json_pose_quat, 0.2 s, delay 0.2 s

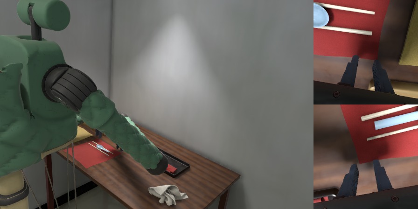R 607 82 39, -1 0 -100, -1 100 0, 29. L 605 311 40, 1 0 -100, 7 100 0, 28. Base. Camera -443 -1088 957, 71 60 -35, 67 -74 9
{"right": {"position": [0.607, 0.082, 0.039], "rotation": [0.003, 0.006, -1.000, 0.001], "gripper": 0.029}, "left": {"position": [0.605, 0.311, 0.040], "rotation": [0.006, 0.034, 0.999, 0.002], "gripper": 0.028}, "base": [0.000, 0.000, 0.000]}

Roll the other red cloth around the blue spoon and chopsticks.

{"right": {"position": [0.608, 0.089, 0.035], "rotation": [0.003, 0.005, -1.000, 0.001]}, "left": {"position": [0.609, 0.318, 0.034], "rotation": [0.001, -0.005, 1.000, 0.000]}}
